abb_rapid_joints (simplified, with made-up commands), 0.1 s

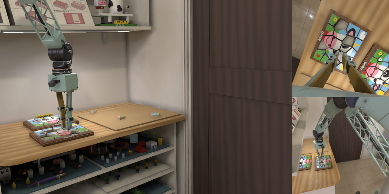R joints -33 42 99 0 39 17, 699 434 48, 0 0 -100, -29 96 0, 17. Torso joints 7. Base. Camera 111 -885 425, 62 76 -18, 77 -64 -3
MoveAbsJ [-33.0,42.2,99.3,-0.3,38.5,16.6], v10, fine, tool0;
g_MoveTo 17.4;
Set_torso [6.9];
Set_base [0.0,0.0,0.0];

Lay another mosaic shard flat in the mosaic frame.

MoveAbsJ [-33.1,42.3,99.4,-0.3,38.3,16.7], v10, fine, tool0;
g_MoveTo 17.5;
